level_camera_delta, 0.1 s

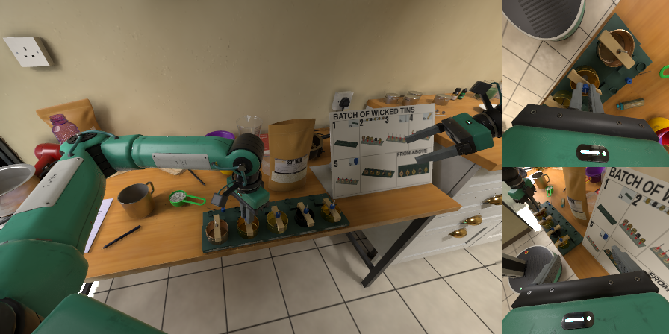R 448 284 443, -72 64 27, 35 0 94, 100. L -10 440 337, 0 100 0, -66 0 75, 12. Base. Head 18 38. Camera 517, 0 62 79, 100 0 0

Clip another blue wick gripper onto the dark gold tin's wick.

R500500500 L500507500500500500488 B500500500 E499500
